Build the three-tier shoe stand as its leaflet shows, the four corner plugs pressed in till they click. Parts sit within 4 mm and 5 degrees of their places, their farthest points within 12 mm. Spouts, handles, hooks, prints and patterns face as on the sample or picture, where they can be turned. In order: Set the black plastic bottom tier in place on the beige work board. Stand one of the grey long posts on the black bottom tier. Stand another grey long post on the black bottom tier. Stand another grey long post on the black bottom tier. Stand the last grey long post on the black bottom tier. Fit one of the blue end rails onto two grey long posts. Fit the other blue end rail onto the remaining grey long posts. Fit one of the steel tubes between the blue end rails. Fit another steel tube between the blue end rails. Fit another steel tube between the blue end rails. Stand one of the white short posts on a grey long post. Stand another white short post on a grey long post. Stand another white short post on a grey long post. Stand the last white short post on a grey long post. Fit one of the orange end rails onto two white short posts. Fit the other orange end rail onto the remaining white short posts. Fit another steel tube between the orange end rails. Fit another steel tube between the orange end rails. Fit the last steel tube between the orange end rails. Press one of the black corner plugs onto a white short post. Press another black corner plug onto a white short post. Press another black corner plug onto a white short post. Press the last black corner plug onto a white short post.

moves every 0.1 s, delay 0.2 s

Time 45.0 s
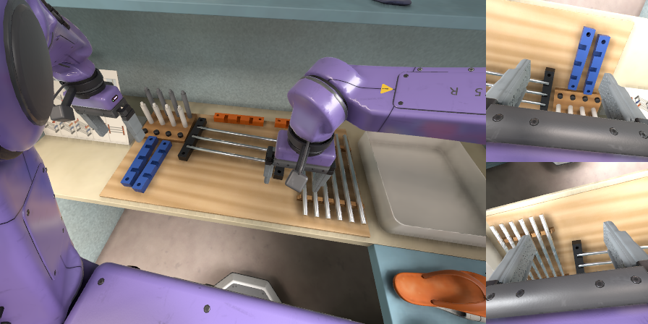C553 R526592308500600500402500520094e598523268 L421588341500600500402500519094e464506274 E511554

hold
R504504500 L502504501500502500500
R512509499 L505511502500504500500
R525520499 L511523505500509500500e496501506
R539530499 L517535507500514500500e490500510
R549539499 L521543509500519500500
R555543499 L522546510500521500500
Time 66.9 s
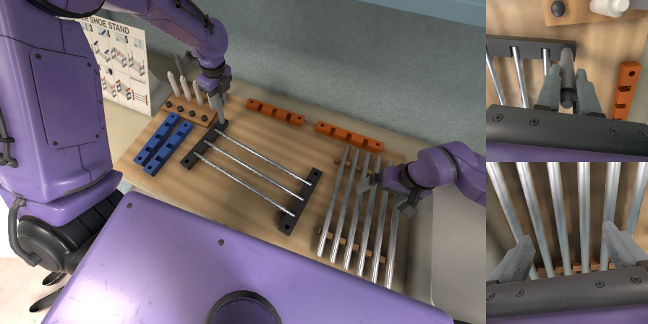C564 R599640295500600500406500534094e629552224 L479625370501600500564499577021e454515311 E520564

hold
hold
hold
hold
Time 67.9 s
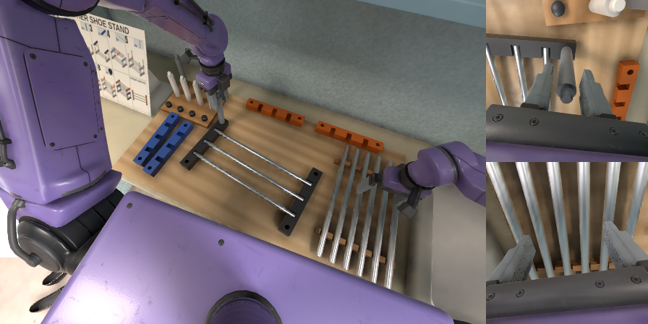C564 R599640295500600500406500534094e629552224 L479622370501600500564499577038e454514310 E520564

L497476501
L493489504499500499500
L488498508498499498500
L482505515495498494500
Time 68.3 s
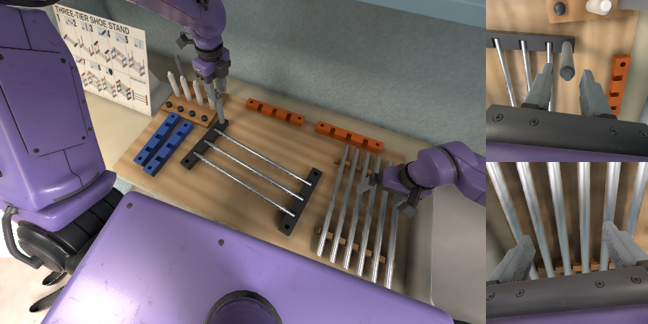C564 R599640295500600500406500534094e629552224 L478612370501600500564499577038e451510306 E520564

L478509521492497490500
L478510526489497486500
L480510528487497484500
L483508532486497483500
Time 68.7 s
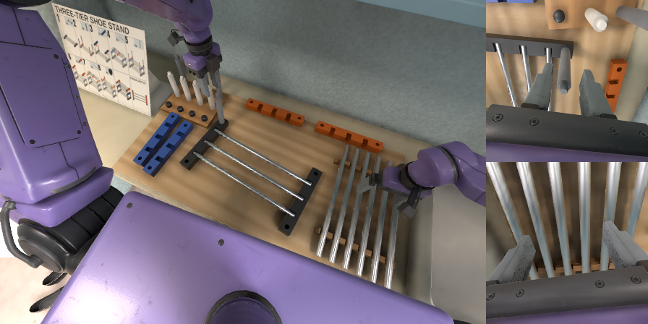C564 R599640295500600500406500534094e629552224 L472613376510599493562499578038e442515313 E520564

L484506537487497484500
L485503546491499488500
L488501553496501494500
L497497553501503500500
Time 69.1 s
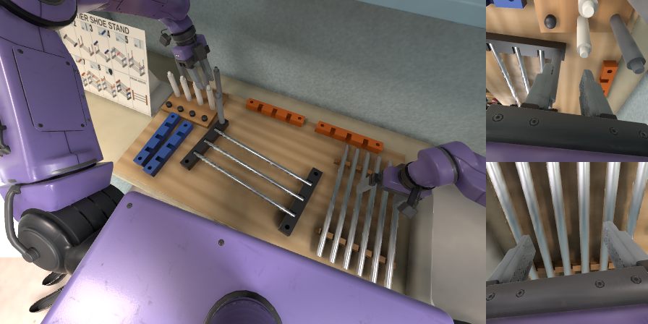C564 R600640295500600500406500534094e630552224 L467615386527594480560500580038e434526322 E520564

L507493547505503505500
L519492534506503507500
L524494522507503507500
L523501511505502506500
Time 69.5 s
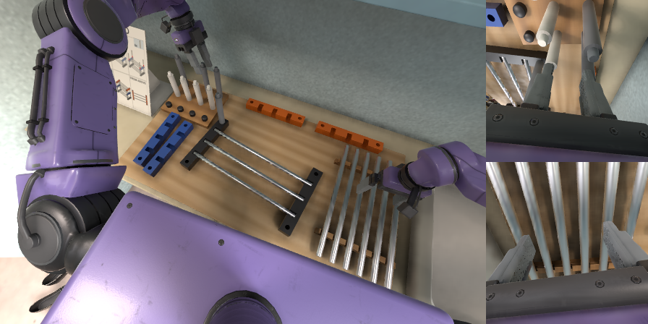C564 R600640295500600500406500534094e630552224 L466615402527594479562500578038e438544332 E520564

L518506505
L510507502502500502500
hold
L501502500
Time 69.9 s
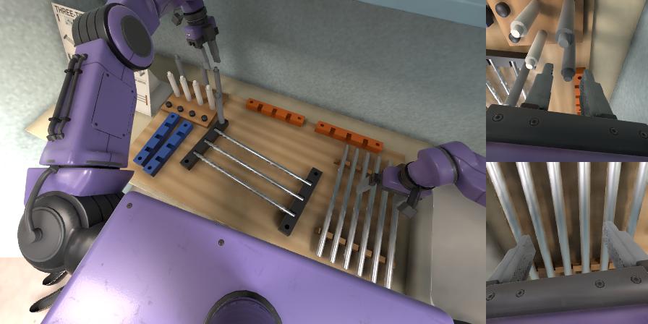C564 R599640295500600500406500534094e629552224 L473615407520596483564500577038e447550334 E520564

hold
hold
hold
L502508498
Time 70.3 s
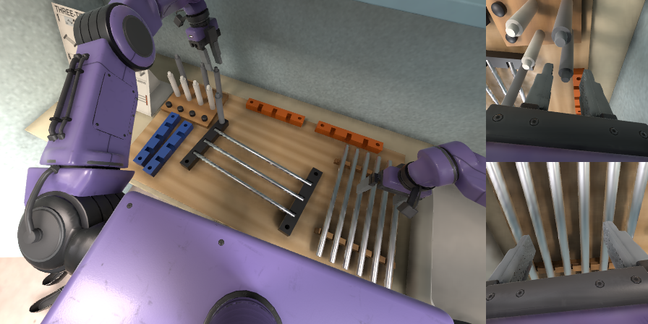C564 R599640295500600500406500534094e629552224 L473616407520597484564500577038e447549334 E520564

L504516496
L506527494
L507532494
L506530495
L505523496
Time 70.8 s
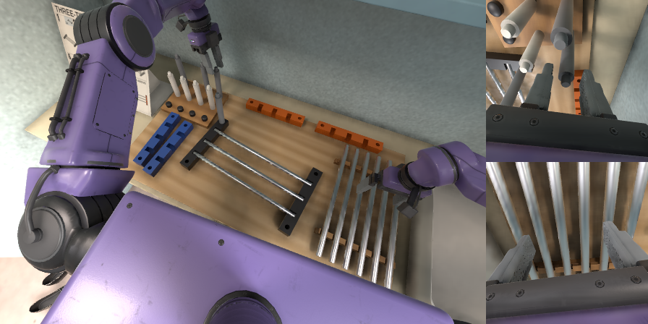C564 R600640295500600500406500534094e629552224 L474620406520597484564500577038e447549334 E520564

L503513497
hold
hold
L500500500500500500462
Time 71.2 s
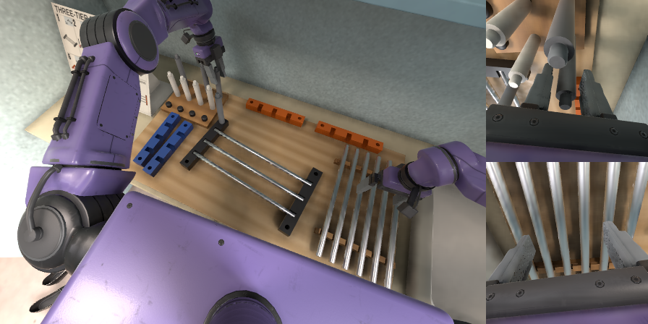C564 R600640295500600500406500534094e629552224 L476629404520597484564500577038e448551334 E520564

hold
hold
hold
hold
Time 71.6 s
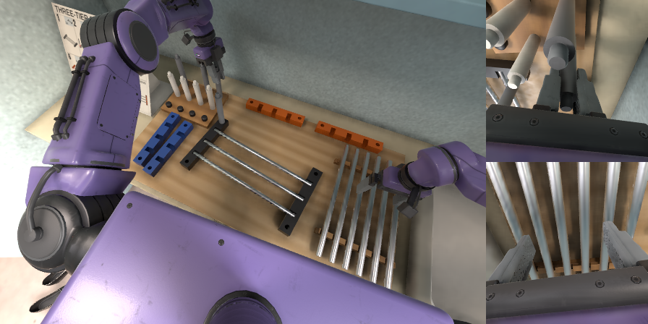C564 R599640295500600500406500534094e629552224 L476629404520597484564500577021e448551335 E520564

hold
L500494500
L500487499
L502481497
L505479493
L511484485e503474491
L518490476
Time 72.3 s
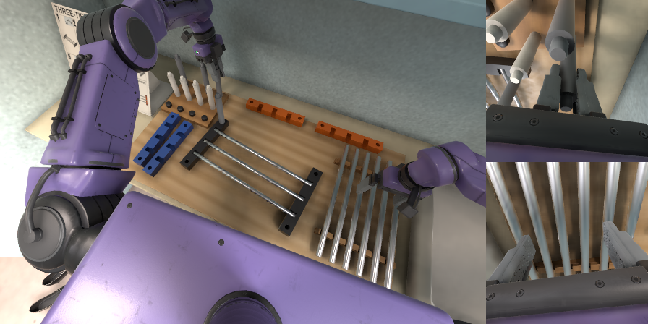C564 R600640295500600500406500534094e629552224 L477625403520597484564500577021e447548333 E520564

L526497462500499500500
L531500450500498500500
L534500441500497500500
L533499436499497500500
